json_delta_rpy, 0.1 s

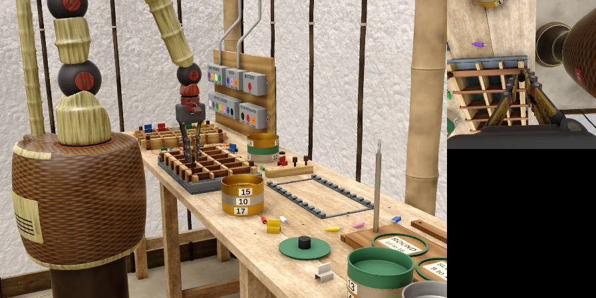R 372 -107 127, 0 1 -100, -92 39 1, 16. Base. Camera -814 -1468 605, 68 69 -25, 71 -71 -3

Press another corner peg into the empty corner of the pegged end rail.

{"arm": {"position": {"x": 0.8, "y": 0.2, "z": -8.3}, "grip": 0.07}}
